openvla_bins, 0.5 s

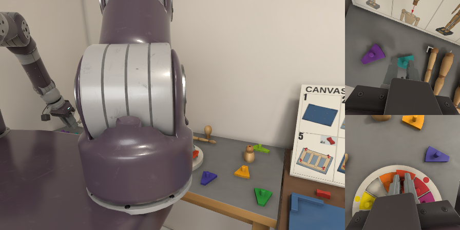R 62 115 738, 56 82 15, -10 25 -96, 12. L -469 46 980, 18 72 67, 94 8 -34, 22. Base. Camera 383, -2 -96 -29

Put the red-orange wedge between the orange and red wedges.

129 129 128 128 129 128 0 128 128 128 128 128 128 61 128 128 128
